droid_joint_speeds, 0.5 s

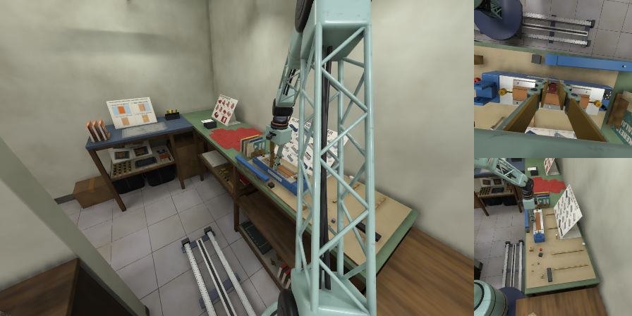R joints 38 31 105 1 44 53, 609 -445 108, 0 1 -100, 100 -1 0, 26. Torso joints 46. Base. Camera 56 163 647, 72 -45 -53, -53 -85 0

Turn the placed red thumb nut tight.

[0.07, 0.03, -0.06, 0.00, 0.03, -0.07, 0.85, 0.000, 0.000, 0.000, 0.001]
